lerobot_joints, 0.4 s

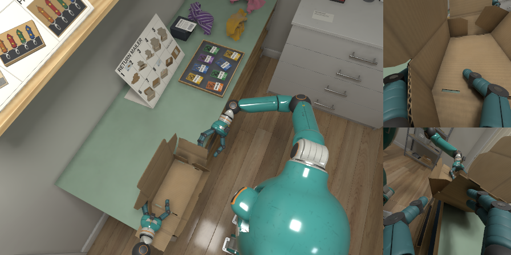R joints 14 67 -20 105 139 -56 -32, 376 -203 939, 12 95 -28, 83 6 56, 75, tips 0 -47 146, 12 45 147, -12 46 147. L joints 31 41 -26 89 107 -53 8, 494 95 873, 23 -90 -37, -96 -16 -23, 65, tips 0 39 145, 12 -43 147, -12 -42 147. Torso joints 485. Base. Camera 218 178 2032, 23 -37 -90, -90 -43 -5
{"right_j1.pos": 14.3, "right_j2.pos": 67.2, "right_j3.pos": -20.1, "right_j4.pos": 105.2, "right_j5.pos": 139.2, "right_j6.pos": -56.2, "right_j7.pos": -32.4, "right_grip.pos": 59, "right_thumb_x.pos": 0.0, "right_thumb_y.pos": -46.8, "right_thumb_z.pos": 145.8, "right_index_x.pos": 11.5, "right_index_y.pos": 45.0, "right_index_z.pos": 146.6, "right_middle_x.pos": -11.5, "right_middle_y.pos": 45.6, "right_middle_z.pos": 146.9, "left_j1.pos": 31.4, "left_j2.pos": 41.1, "left_j3.pos": -26.3, "left_j4.pos": 89.0, "left_j5.pos": 106.7, "left_j6.pos": -52.5, "left_j7.pos": 7.8, "left_grip.pos": 51, "left_thumb_x.pos": 0.0, "left_thumb_y.pos": 39.3, "left_thumb_z.pos": 145.2, "left_index_x.pos": 11.5, "left_index_y.pos": -42.8, "left_index_z.pos": 146.5, "left_middle_x.pos": -11.5, "left_middle_y.pos": -42.4, "left_middle_z.pos": 146.8, "t1.pos": 484.5, "forward.pos": 0.0, "left.pos": 0.0, "turn_left.pos": 0.0}

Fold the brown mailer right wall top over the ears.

{"right_j1.pos": 5.3, "right_j2.pos": 62.2, "right_j3.pos": -18.5, "right_j4.pos": 115.2, "right_j5.pos": 139.0, "right_j6.pos": -40.9, "right_j7.pos": -29.8, "right_grip.pos": 94, "right_thumb_x.pos": 0.0, "right_thumb_y.pos": -65.8, "right_thumb_z.pos": 146.1, "right_index_x.pos": 11.5, "right_index_y.pos": 71.2, "right_index_z.pos": 145.1, "right_middle_x.pos": -11.5, "right_middle_y.pos": 62.2, "right_middle_z.pos": 146.8, "left_j1.pos": 31.0, "left_j2.pos": 41.0, "left_j3.pos": -26.6, "left_j4.pos": 89.1, "left_j5.pos": 105.6, "left_j6.pos": -52.0, "left_j7.pos": 7.0, "left_grip.pos": 61, "left_thumb_x.pos": 0.0, "left_thumb_y.pos": 50.8, "left_thumb_z.pos": 145.0, "left_index_x.pos": 11.5, "left_index_y.pos": -42.8, "left_index_z.pos": 146.0, "left_middle_x.pos": -11.5, "left_middle_y.pos": -42.8, "left_middle_z.pos": 146.8, "t1.pos": 483.8, "forward.pos": 0.0, "left.pos": -0.1, "turn_left.pos": 0.0}
